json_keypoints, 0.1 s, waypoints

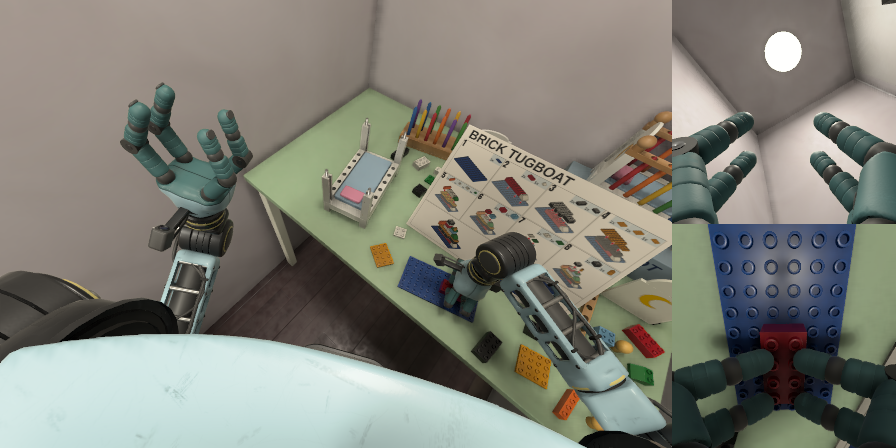R 368 -225 23, 1 -1 -100, 97 -23 1, 12, tips 19 -14 108, 19 14 108, -19 15 109, -19 -15 109. L 293 215 490, 14 -27 95, -2 -96 -27, 46, tips 19 31 131, 19 -31 131, -19 -31 131, -19 31 131. Base. Head 14 59. Camera 116 17 656, 50 13 -86, 25 -97 0
{"right": {"points": [366.9, -224.2, 142.9, 352.2, -221.7, 22.7, 383.3, -229.2, 23.0], "thumb": [18.6, -14.2, 108.2], "index": [18.6, 14.0, 108.3], "middle": [-18.6, 15.1, 108.8], "ring": [-18.6, -15.2, 108.8]}, "left": {"points": [276.8, 247.3, 375.5, 292.4, 182.9, 480.9, 294.1, 246.6, 498.8], "thumb": [18.6, 30.9, 131.2], "index": [18.6, -31.5, 130.5], "middle": [-18.6, -31.5, 130.5], "ring": [-18.6, 30.9, 131.5]}, "base": [0.0, 0.0, 0.000], "head": [0.248, 1.031]}

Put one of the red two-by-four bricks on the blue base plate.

{"right": {"points": [366.9, -225.5, 134.7, 358.0, -224.3, 14.7, 377.4, -228.9, 14.8], "thumb": [18.6, -6.1, 102.2], "index": [18.6, 1.1, 98.4], "middle": [-18.6, 0.1, 95.8], "ring": [-18.6, -0.2, 96.8]}, "left": {"points": [277.8, 246.9, 375.6, 293.5, 182.0, 480.9, 295.2, 246.6, 499.0], "thumb": [18.6, 31.7, 130.5], "index": [18.6, -31.8, 130.6], "middle": [-18.6, -31.8, 130.6], "ring": [-18.6, 30.8, 131.5]}}
